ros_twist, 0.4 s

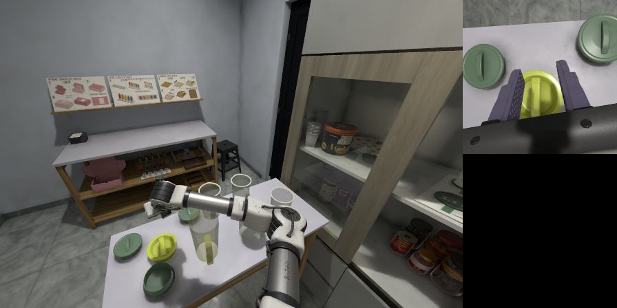R 660 417 946, 36 46 -81, 79 -62 0, 38. Base. Head 14 29. Camera 258 23 1472, 85 22 -48, 25 -97 0

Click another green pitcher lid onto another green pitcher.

twist: {linear: {x: -0.109, y: 0.194, z: -0.079}, angular: {x: 0.04, y: -0.03, z: -0.20}}
gripper: {position: 0.038}
cmd_vel: {linear: {x: 0.000, y: 0.000}, angular: {z: 0.000}}
head: {pan: 0.00, tilt: 0.00}
